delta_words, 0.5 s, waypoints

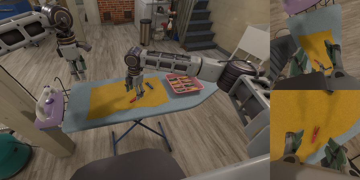R -2 499 474, 1 100 -1, 68 -1 -74, 78. L -261 337 454, 0 100 1, -26 -1 96, 69. Camera 1446, 0 71 70, 100 0 0

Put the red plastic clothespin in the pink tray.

R left 4 down 56 near 2 ccw 2 close 33 L right 0 tipaway 0
